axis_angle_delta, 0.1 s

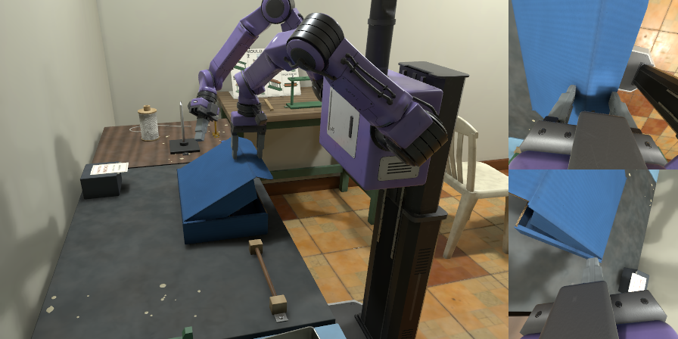R 493 -314 160, 26 58 -77, 68 46 57, 0. L 367 -115 172, 5 0 -100, -100 -1 -5, 64. Base. Camera 560 968 626, -18 -89 -42, -98 19 0

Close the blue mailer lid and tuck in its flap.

right position: 3.1 1.7 -0.1; rotation: 0.06 0.79 -0.61 13.2
left position: 0.0 0.0 -0.1; gripper: 6.4
